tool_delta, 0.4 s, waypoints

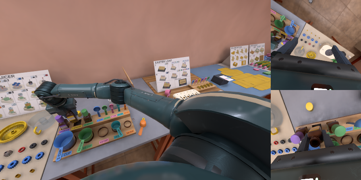R -373 434 327, -7 98 17, 94 1 35, 40. L -505 167 3, 1 100 -1, -77 0 -64, 110. Base. Head -40 38. Camera 568, 0 61 79, 100 0 0

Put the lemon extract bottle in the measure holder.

R497502523499500503490 L500500500 B500500500 E500500
